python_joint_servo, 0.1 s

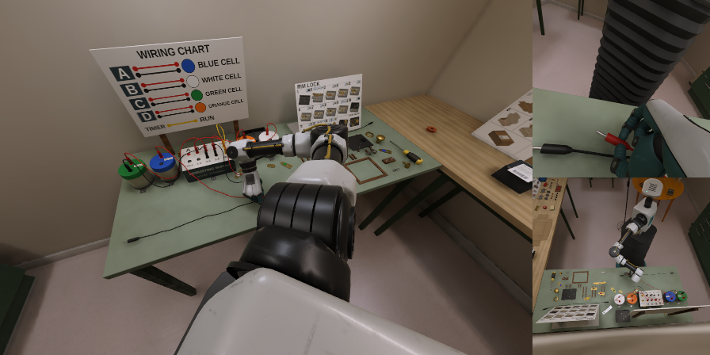R joints -20 71 101 101 -95 -99, 186 -454 24, -26 -10 -96, -37 93 0, 0, tips 17 36 106, 19 56 109, 7 44 66, -10 41 58, -21 40 53. Torso joints 409. Base. Head -68 50. Camera 22 -78 658, 23 -59 -77, -93 -37 1
arm.servo_j([-0.355, 1.242, 1.758, 1.763, -1.663, -1.729])
arm.gripper.move(0.000)
arm.move_thumb(0.017, 0.036, 0.106)
arm.move_index(0.019, 0.056, 0.109)
arm.move_middle(0.007, 0.044, 0.066)
arm.move_ring(-0.010, 0.041, 0.058)
arm.move_little(-0.021, 0.040, 0.053)
torso.move(0.409)
base.move(0.000, 0.000, 0.000)
head.move(-1.189, 0.871)

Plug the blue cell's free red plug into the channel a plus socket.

arm.servo_j([-0.354, 1.242, 1.758, 1.764, -1.664, -1.729])
arm.move_thumb(0.020, 0.052, 0.097)
arm.move_index(0.022, 0.040, 0.098)
arm.move_middle(0.007, 0.044, 0.064)
arm.move_little(-0.021, 0.041, 0.051)
